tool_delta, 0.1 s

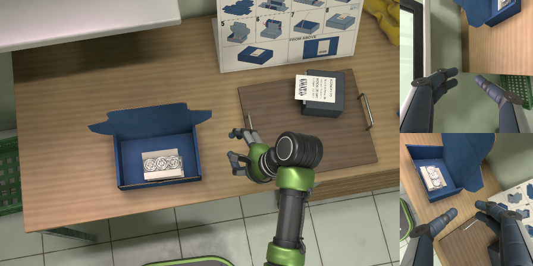R 81 1127 282, -44 72 53, 25 -47 85, 32, tips 0 -25 145, 12 24 146, -12 24 147. L -500 1045 164, 24 55 80, -2 83 -56, 30, tips 0 24 146, 12 -23 147, -12 -23 147. Base. Camera 1354, 0 96 27, 100 0 0

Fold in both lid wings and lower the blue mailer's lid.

R503499500500500500501t500499500i500500500m500500500 L497501499500500500501i500499501m500500500
